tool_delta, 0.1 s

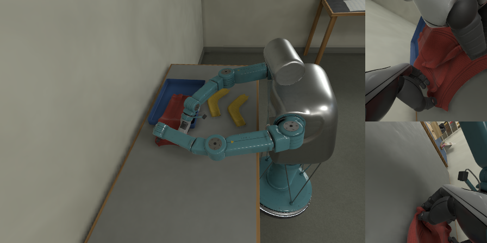R -117 944 765, -24 96 13, -42 1 -91, 0, tips 15 37 125, 22 51 126, 5 47 125. L -256 933 789, -39 92 4, 0 5 -100, 35, tips 15 -22 124, 21 -72 125, 4 -72 125. Base. Camera 962, -9 72 69, 99 12 0

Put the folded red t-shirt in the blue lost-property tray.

R501500502500500500500t505538481i496474487m500488493 L499503500501501498499t500500500i500500500m500501500 B500500500
